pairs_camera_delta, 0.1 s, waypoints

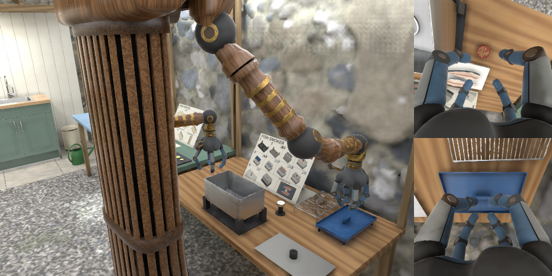R 635 292 1347, 3 95 32, 99 2 -16, 39, tips 0 -30 179, 29 0 178, 0 29 178, -29 0 179. L 23 157 1675, 4 95 32, -99 7 -9, 94, tips 0 61 179, 50 0 179, 0 -52 178, -51 0 178. Base. Camera 862, -4 -95 -32

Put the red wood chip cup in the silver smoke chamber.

R: position x=+0 y=+1 z=+0 grip=+1 thumb thumb_x=+0 thumb_y=+0 thumb_z=+0 index index_x=+0 index_y=+0 index_z=+0 middle middle_x=+0 middle_y=+0 middle_z=+0 ring ring_x=+0 ring_y=+0 ring_z=+0 | L: position x=+0 y=+24 z=+10 rotation rx=+0.2 ry=-3.5 rz=-1.4 grip=-9 thumb thumb_x=+0 thumb_y=-8 thumb_z=+0 index index_x=-2 index_y=+0 index_z=+0 middle middle_x=+0 middle_y=+1 middle_z=+0 ring ring_x=+2 ring_y=+0 ring_z=+0 | base forward=+0 left=+0 turn_left=+0.1
